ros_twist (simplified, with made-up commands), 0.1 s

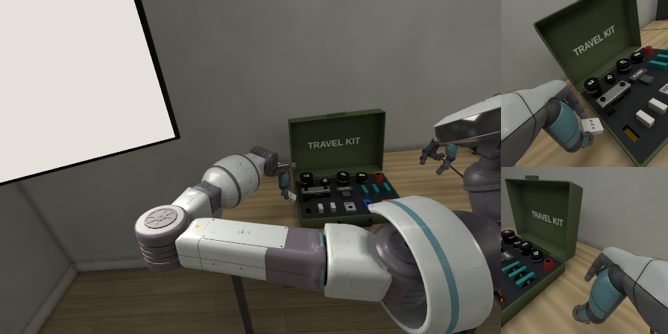R 656 -330 926, -5 44 -90, 99 13 1, 40, tips 22 16 153, 21 99 155, 9 54 93. L 686 282 920, -5 -12 -99, -92 40 0, 16, tips 21 -30 153, 23 -79 155, 8 -55 79. Base. Camera -223 477 1601, 86 -6 -51, -15 -98 -14

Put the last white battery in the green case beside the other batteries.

right_twist: {linear: {x: 0.000, y: 0.000, z: 0.000}, angular: {x: 0.00, y: 0.00, z: 0.00}}
right_gripper: {position: 0.040}
right_thumb: {thumb_x: 0.000, thumb_y: 0.000, thumb_z: 0.000}
right_index: {index_x: 0.000, index_y: 0.000, index_z: 0.000}
right_middle: {middle_x: 0.000, middle_y: 0.000, middle_z: 0.000}
left_twist: {linear: {x: -0.104, y: -0.106, z: 0.090}, angular: {x: 1.08, y: -0.40, z: 0.33}}
left_gripper: {position: 0.001}
left_thumb: {thumb_x: 0.000, thumb_y: 0.000, thumb_z: 0.000}
left_index: {index_x: 0.000, index_y: 0.000, index_z: 0.000}
left_middle: {middle_x: 0.000, middle_y: 0.000, middle_z: 0.000}
cmd_vel: {linear: {x: 0.000, y: 0.000}, angular: {z: 0.00}}
